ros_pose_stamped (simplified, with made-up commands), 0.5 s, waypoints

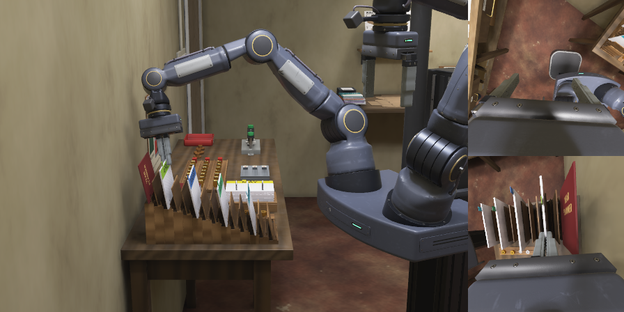R 590 -253 203, -1 38 -93, 91 -39 -17, 3. L 303 327 443, 0 0 -100, 0 -100 0, 110. Base. Camera 981 1258 619, -35 -90 -25, -93 37 -1
right_pose: {position: {x: 0.5902, y: -0.2528, z: 0.2026}, orientation: {x: -0.827, y: -0.528, z: -0.100, w: 0.165}}
right_gripper: {position: 0.0028}
left_pose: {position: {x: 0.3029, y: 0.3265, z: 0.4434}, orientation: {x: 1.000, y: 0.000, z: -0.001, w: 0.000}}
left_gripper: {position: 0.1100}
base: {forward: 0.0000, left: 0.0000, turn_left: 0.000}

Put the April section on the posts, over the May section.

right_pose: {position: {x: 0.5650, y: -0.3369, z: 0.3019}, orientation: {x: -0.797, y: -0.472, z: -0.261, w: 0.272}}
right_gripper: {position: 0.0000}
left_pose: {position: {x: 0.3026, y: 0.3259, z: 0.4437}, orientation: {x: 1.000, y: 0.000, z: -0.001, w: 0.000}}
